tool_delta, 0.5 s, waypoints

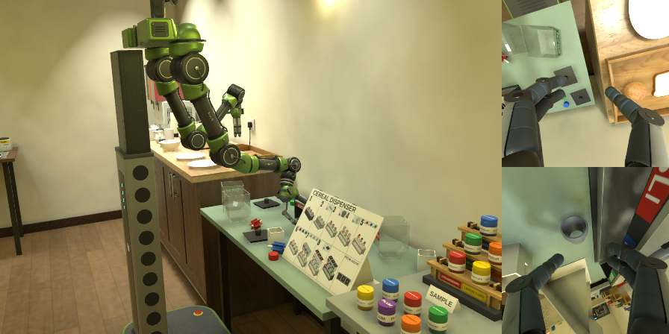R 194 661 1926, 43 82 -37, 89 -30 35, 64, tips 0 -41 145, 12 40 147, -12 40 147. L -90 363 2496, 0 100 0, -9 0 100, 59, tips 0 38 145, 12 -38 146, -12 -38 147. Base. Camera 1494, -1 22 98, 100 4 0

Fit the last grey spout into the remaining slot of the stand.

R523487540501500500499t500500500i500500500m500500500 L500500500500500500501t500500500i500500500m500500500 B500500500
